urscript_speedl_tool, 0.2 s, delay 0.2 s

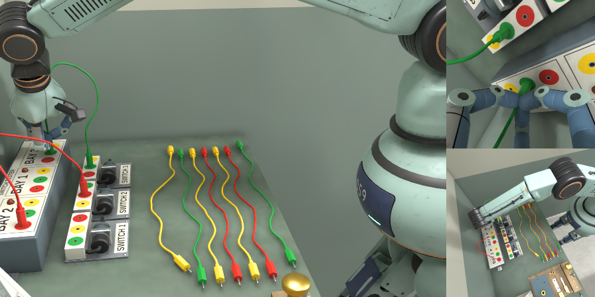R -335 392 883, -8 90 42, -84 17 -52, 2, tips 0 -9 132, 6 3 130, -8 7 133. Base. Camera 483, 0 42 91, 100 0 0

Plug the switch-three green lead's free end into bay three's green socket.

speedl(in_tool([0.000, 0.001, -0.140, 0.00, 0.00, 0.00]), a=5)
rq_move(222)
set_thumb([0.000, 0.000, 0.000])
set_index([0.000, 0.000, 0.000])
set_middle([0.000, -0.003, -0.004])
set_base([0.000, 0.000, 0.00])
